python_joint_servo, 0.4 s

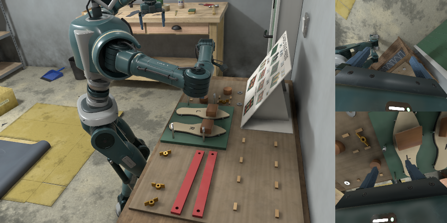R joints 75 51 -79 114 -96 93 101, 405 -199 107, -4 3 -100, -64 -77 1, 76. L joints 98 73 -70 119 -73 113 133, 347 322 287, 0 1 -100, 99 -12 -1, 110. Torso joints 427. Base. Camera -94 -1243 730, 25 81 -53, 94 -34 -8
right.servo_j([1.311, 0.894, -1.381, 1.986, -1.674, 1.621, 1.768])
right.gripper.move(0.076)
left.servo_j([1.713, 1.271, -1.225, 2.084, -1.282, 1.972, 2.326])
left.gripper.move(0.110)
torso.move(0.427)
base.move(0.000, 0.000, 0.000)

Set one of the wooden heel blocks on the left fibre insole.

right.servo_j([1.263, 0.665, -1.442, 1.844, -1.817, 1.571, 1.871])
